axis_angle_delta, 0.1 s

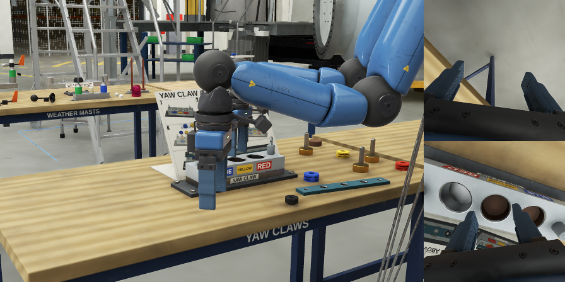R 536 -145 96, 1 0 -100, 31 95 0, 57. L 490 409 149, 0 0 -100, 0 100 0, 94. Base. Camera 303 1332 463, 20 -95 -22, -98 -21 1

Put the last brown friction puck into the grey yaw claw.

right position: -1.3 -3.0 1.7; gripper: 6.5
left position: 0.0 0.0 0.0
base: 0.0 0.0 0.0
